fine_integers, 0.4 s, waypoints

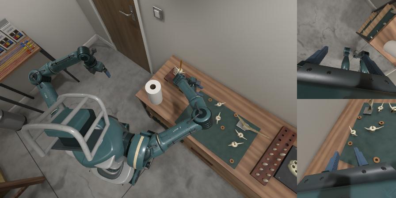R 514 -446 111, 10 -73 -68, -99 -14 -1, 47. L 418 214 252, 0 0 -100, 0 -100 0, 110. Base. Camera 63 -352 1032, 31 24 -92, 30 -94 -14
51426,-44616,11134,18669,-16288,8242,4668,41820,21413,25238,31405,-2,3,11000,0,0,0

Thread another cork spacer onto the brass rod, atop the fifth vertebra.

51352,-52331,6381,18430,-16555,8225,4668,41823,21412,25230,31412,-2,0,11000,1,-1,0
